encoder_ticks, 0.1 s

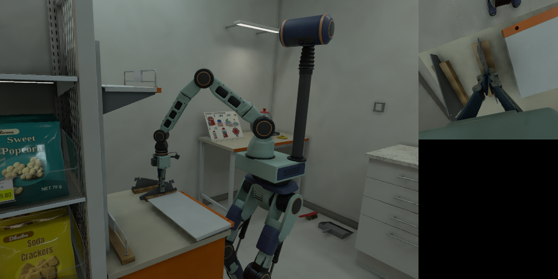R joints 36 47 -3 102 5 31 -40, 419 -306 49, 1 0 -100, 4 100 0, 2. Torso joints 369. Base. Camera 972 886 585, -57 -80 -20, -82 57 3
2461,2586,2017,3212,2101,2395,1596,2,369,0,0,2048

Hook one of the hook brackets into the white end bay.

2459,2554,2015,3218,2099,2420,1598,0,369,0,0,2048
